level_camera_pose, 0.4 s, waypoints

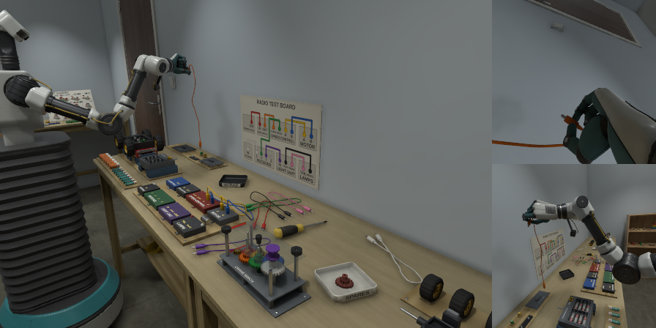R -267 51 1648, 84 25 49, -40 -32 86, 0, tips 21 36 106, 19 56 108, 7 46 62, -11 43 55, -22 42 50. Base. Camera 533, -1 31 95, 100 3 0
R433513662584525549460468586000t500500500i500500500m500500500r500500500l500500500 B500500500

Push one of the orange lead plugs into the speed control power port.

R432526658581540542464478590001t500511494i503489493m500500499
